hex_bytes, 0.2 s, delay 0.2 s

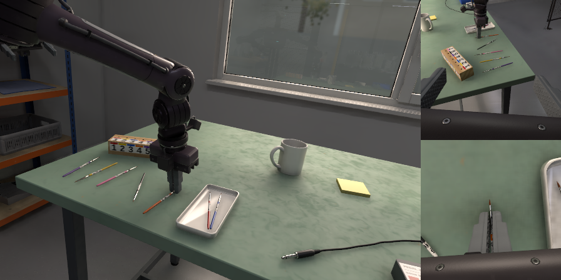R -55 366 642, 7 99 15, 89 1 -46, 4. L -562 105 961, 73 33 -60, -66 13 -74, 110. Camera 380, 3 34 94, 100 -9 0

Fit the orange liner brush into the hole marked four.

8217F4707800800800FFF800800800800800800000
